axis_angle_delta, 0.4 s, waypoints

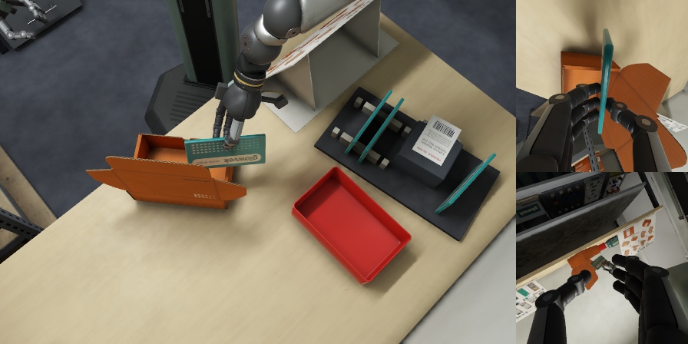R 239 -338 910, 17 95 -25, -87 26 42, 31, tips 0 -25 145, 23 23 147, 0 24 147, -23 24 146. L 485 275 1004, 48 -20 -85, 86 32 40, 4, tips 0 12 145, 23 -10 147, 0 -10 146, -23 -9 146. Base. Camera 848 434 1838, -34 -9 -94, -23 97 -1

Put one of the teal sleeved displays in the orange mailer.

right position: 0.0 -0.1 -0.1; gripper: 3.2; thumb: 0.0 0.0 0.0; index: 0.0 0.0 0.0; middle: 0.0 0.0 -0.1; ring: 0.0 0.0 0.0
left position: 3.1 -9.7 -3.2; rotation: 0.31 -0.45 -0.84 13.4; gripper: 0.0; thumb: 0.0 -0.9 -0.4; index: 0.0 0.7 -0.3; middle: 0.0 0.4 -0.1; ring: 0.0 0.5 -0.2
base: 0.0 0.0 0.0
